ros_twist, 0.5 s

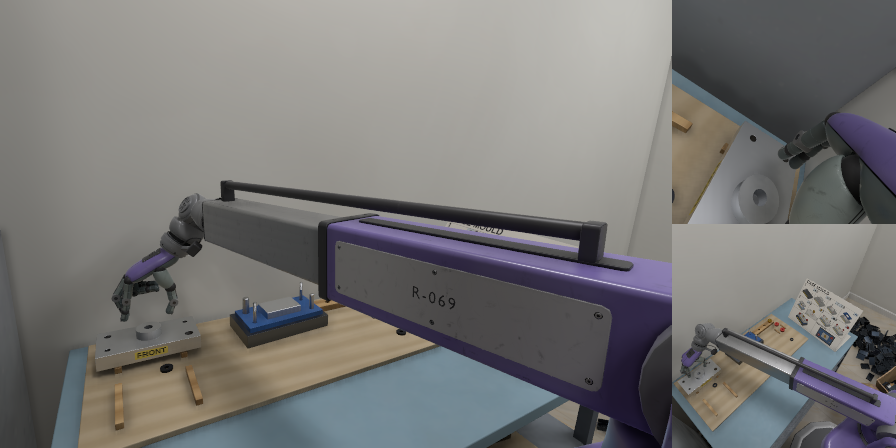R 729 480 106, 0 0 -100, -12 99 0, 68, tips 15 6 122, 24 89 123, 6 89 123, -9 31 78, -18 32 70. Base. Camera -63 308 473, 94 -27 -23, -27 -96 4

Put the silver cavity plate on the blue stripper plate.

twist: {linear: {x: -0.004, y: 0.000, z: -0.034}, angular: {x: 0.00, y: 0.00, z: 0.00}}
gripper: {position: 0.062}
thumb: {thumb_x: 0.000, thumb_y: 0.011, thumb_z: 0.000}
index: {index_x: 0.000, index_y: -0.004, index_z: 0.000}
middle: {middle_x: 0.000, middle_y: -0.010, middle_z: 0.000}
ring: {ring_x: 0.000, ring_y: 0.000, ring_z: 0.000}
little: {little_x: 0.000, little_y: 0.000, little_z: 0.000}
cmd_vel: {linear: {x: 0.000, y: 0.000}, angular: {z: 0.000}}
